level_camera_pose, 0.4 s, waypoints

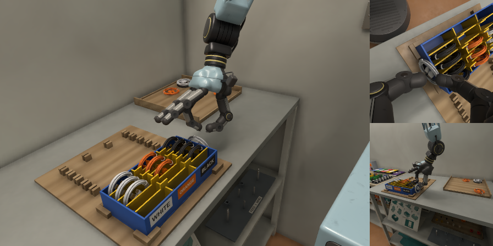R 31 379 633, -22 87 -45, -88 -38 -29, 13, tips 0 -20 158, 30 125 157, 0 17 160, -30 124 158. Base. Camera 1339, -3 49 87, 100 5 0
R508595408478587455412462471013t500500500i500500500m500500500r500500500 B500500500

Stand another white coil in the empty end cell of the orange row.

R504592407484595473433469433013i500501500
